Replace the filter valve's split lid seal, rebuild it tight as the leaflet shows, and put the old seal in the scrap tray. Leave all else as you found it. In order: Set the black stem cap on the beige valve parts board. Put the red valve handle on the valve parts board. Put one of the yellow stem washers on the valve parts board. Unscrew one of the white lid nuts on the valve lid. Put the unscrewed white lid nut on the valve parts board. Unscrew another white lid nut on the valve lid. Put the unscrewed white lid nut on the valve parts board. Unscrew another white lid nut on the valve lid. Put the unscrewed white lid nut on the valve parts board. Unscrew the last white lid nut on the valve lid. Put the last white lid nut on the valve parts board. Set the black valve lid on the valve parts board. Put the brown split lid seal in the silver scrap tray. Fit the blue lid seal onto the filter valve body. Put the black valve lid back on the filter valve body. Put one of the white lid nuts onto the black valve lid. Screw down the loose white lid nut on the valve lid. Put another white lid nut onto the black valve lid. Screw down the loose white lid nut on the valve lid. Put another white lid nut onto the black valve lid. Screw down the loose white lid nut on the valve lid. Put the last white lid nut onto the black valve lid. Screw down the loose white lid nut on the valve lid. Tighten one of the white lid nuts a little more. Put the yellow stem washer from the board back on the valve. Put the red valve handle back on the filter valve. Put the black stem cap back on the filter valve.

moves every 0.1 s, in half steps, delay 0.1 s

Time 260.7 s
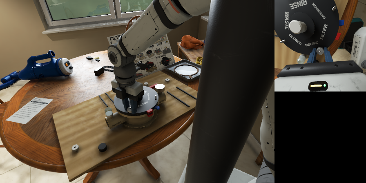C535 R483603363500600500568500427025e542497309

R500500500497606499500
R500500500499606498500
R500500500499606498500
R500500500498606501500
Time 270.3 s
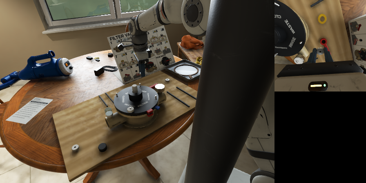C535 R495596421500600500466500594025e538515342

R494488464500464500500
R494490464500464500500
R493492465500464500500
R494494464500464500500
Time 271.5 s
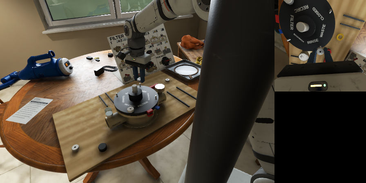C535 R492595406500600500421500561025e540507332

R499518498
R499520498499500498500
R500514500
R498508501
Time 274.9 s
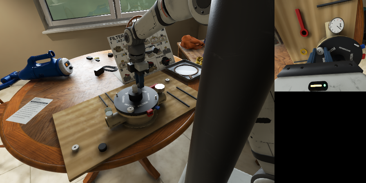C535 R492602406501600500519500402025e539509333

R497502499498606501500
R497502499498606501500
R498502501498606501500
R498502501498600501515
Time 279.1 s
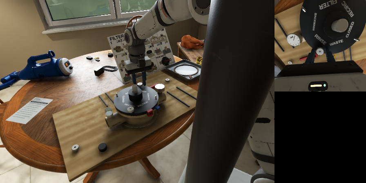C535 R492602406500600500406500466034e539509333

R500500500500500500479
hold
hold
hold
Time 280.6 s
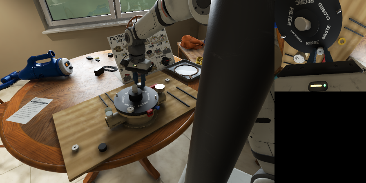C535 R492602406500600501425500566025e539508333

R499500498498612501500
R499500498498612501500
R498500501498610501500
R498500501498610501500
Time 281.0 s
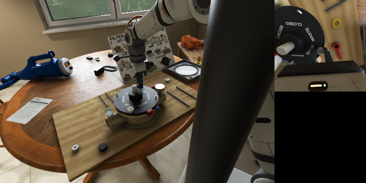C535 R492602406500600501499499600025e539508333

R498500501498610501500
R498500501498610501500
R498500501496612502500
R498500501496612502500
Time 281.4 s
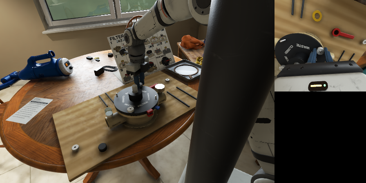C535 R492602405501600500580499560025e538509333

R498500501499610503500
R498500501501610502500
R498500501499610503500
R500500500499610503500
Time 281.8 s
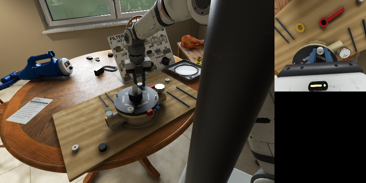C535 R492602405501600500600499491025e538509334

R500500500501610502500
R500500500500610500500
R500500500500612500500
R500500500500612500500
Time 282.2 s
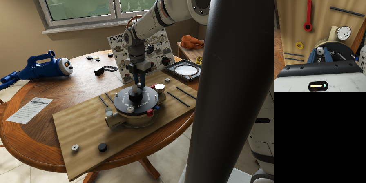C535 R492602405500600500560500420025e538509333

R500500500500610500500
R500500500500610500500
R500500500500610500500
R500500500498610501500
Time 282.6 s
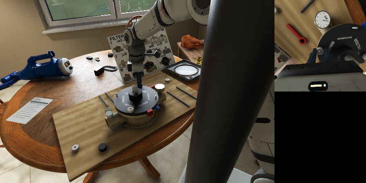C535 R492602406500600500481500402025e539509333

R500500500498602501514
R500500500498564501508
R500500500498524501500
hold
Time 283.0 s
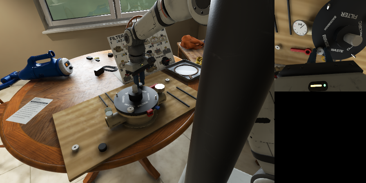C535 R492602406500600500429500429033e538509334

hold
hold
hold
hold
R500498500502454499500
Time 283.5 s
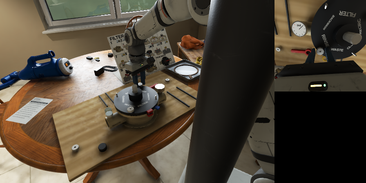C535 R492602406500600500429500430033e539509334

R500498500502406499500
R499500498500390500500
R500500500500390500500
R500500500501390502500
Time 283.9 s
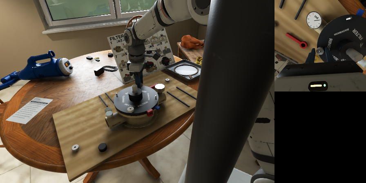C535 R492602406500600500507500400033e538509333

R500500500501390502500
R502500499500390500500
R500500500500390500500
R500500500500390500500
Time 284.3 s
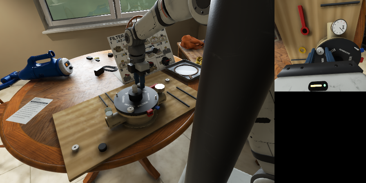C535 R492602406500600500572500431033e539509333

R500500500502390499500
R500500500502390499500
R500498500500390500500
R500500500500388500500
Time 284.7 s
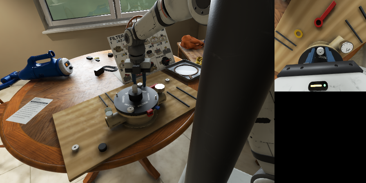C535 R492602406500600500600500506033e539509333

R500500500500388500500
R500500500500390500500
R500500500500390500500
R500500500501390502500
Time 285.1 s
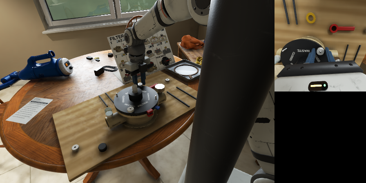C535 R492602406500600500562500579033e538509334

R500498500501390502500
R502498499502390499500
R500500500502390499500
R500500500500390500500
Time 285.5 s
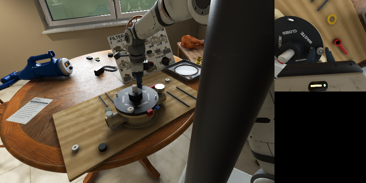C535 R492602406500600500483500599033e539509334

R500500500500390500500
R500500500501390502500
R500500500501390502500
R500498500503390501500
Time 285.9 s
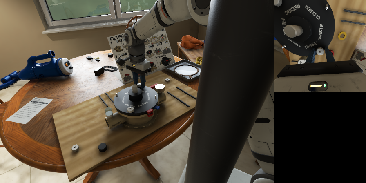C535 R492602406500600499416500554033e539509334

R500498500502390499500
R500500500502390499500
R500502500500396500500
R502500499500436500500
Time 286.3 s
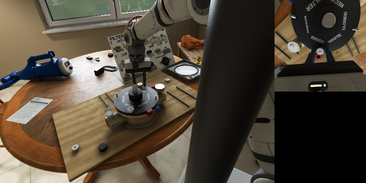C535 R492602406500600500403500476033e538509334

R500498500500478500500
hold
R500500500500500500480
hold
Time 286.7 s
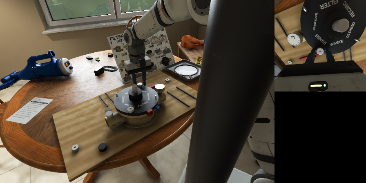C535 R492602406501600500406501466030e538509334

hold
hold
hold
hold
R500500500500546500500
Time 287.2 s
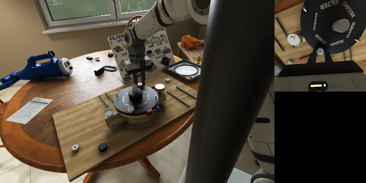C535 R492602406501600500405501470024e538509334

R500500500500594500500
R500500500500610500500
R500500500498610501500
R499500498498610501500
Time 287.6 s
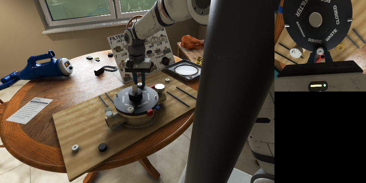C535 R492602406500600500408500540024e539509334

R499500498498610501500
R499500498500610500500
R499500498498610501500
R500500500498610501500
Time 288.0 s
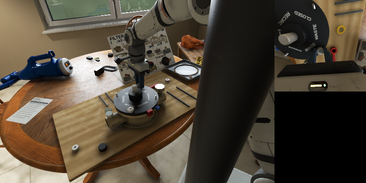C535 R492602406500600500468500595024e539509333

R498500501498610501500
R498500501498612501500
R498500501498612501500
R498500501498610501500
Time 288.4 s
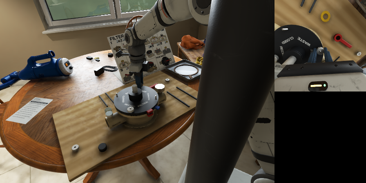C535 R492602405500600500558500581024e539509333

R498500501498610501500
R498500501498610501500
R498500501498610501500
R498500501498610501500
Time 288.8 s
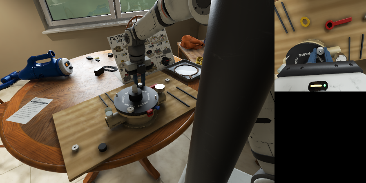C535 R492602405500600501597499522024e539509333

R500500500498610501500
R500500500498610501500
R500500500498612501500
R500500500499612503500
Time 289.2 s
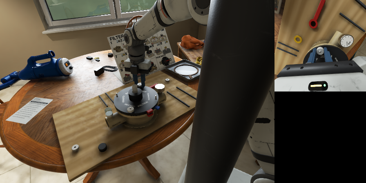C535 R492602405501600500575500434024e538509333

R500500500499610503500
R500500500498610501500
R500500500498610501500
R500500500500610500500
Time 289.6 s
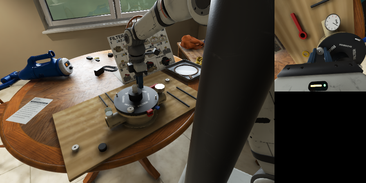C535 R492602406500600500502500400024e538509334

R500500500500610500500
R500500500498610501500
R500500500498604501514
R500500500500566500510
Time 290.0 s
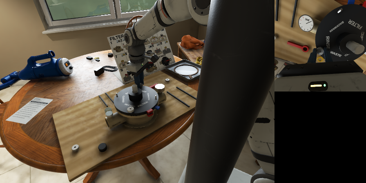C535 R492602406500600500436500423024e538509334

hold
hold
hold
hold
R500500500500454500500
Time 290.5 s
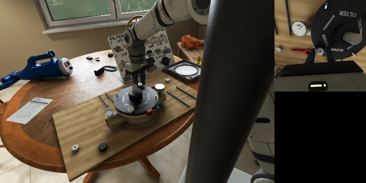C535 R492602406500600500429500429034e538509333

R500500500500408500500
R500500500500390500500
R500498500500390500500
R500498500500390500500
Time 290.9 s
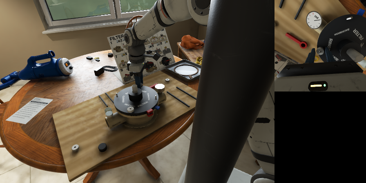C535 R492602406500600500507500400034e538509334

R500500500501390502500
R500500500501390502500
R502500499500390500500
R502500499500390500500
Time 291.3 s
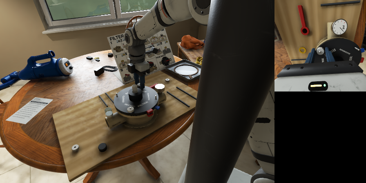C535 R492602406500600500572500430034e539509334

R500500500500390500500
R500498500502388499500
R500500500502388499500
R500500500500390500500
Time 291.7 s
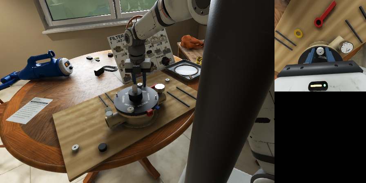C535 R492602406500600500598500517034e539509333

R500500500500390500500
R500500500501390502500
R500498500501390502500
R500500500502390499500
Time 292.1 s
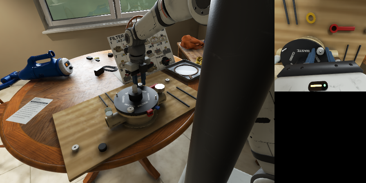C535 R492602406499600500562501579034e539509334

R500500500502390499500
R499500498500390500500
R500500500500390500500
R500500500502390499500
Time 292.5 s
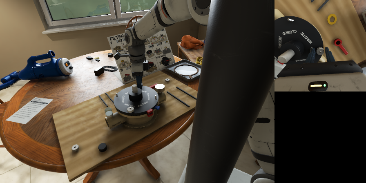C535 R492602406500600500483500599034e538509334

R500498500503390501500
R500498500501390502500
R502500499500390500500
R500502500502390499500
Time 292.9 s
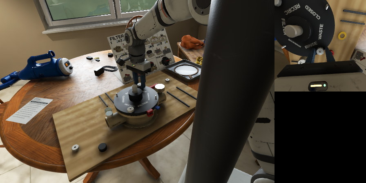C535 R492602406500600500411500545034e539509334

R500500500502388499500
R500498500500388500500
R500500500500398500500
R500500500500436500500
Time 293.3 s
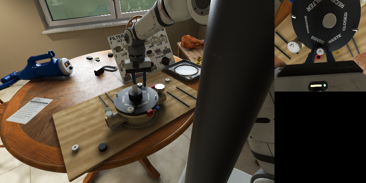C535 R492602406500600500403500476034e538509334

hold
hold
R500500500501500502480
hold
